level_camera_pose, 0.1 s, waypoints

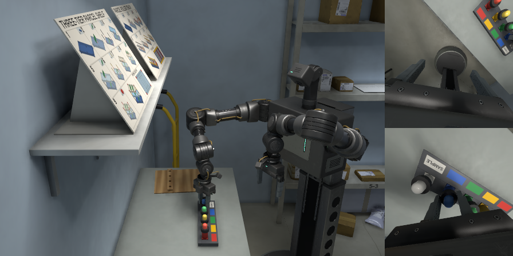R 51 985 1446, 0 100 0, 68 0 -74, 38. L 316 774 1249, 0 100 0, -50 0 87, 110. Base. Camera 1060, 0 37 93, 100 1 0
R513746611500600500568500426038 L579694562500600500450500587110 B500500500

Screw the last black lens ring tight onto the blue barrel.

R513746611500600500566500425032 L579693562 B500500499
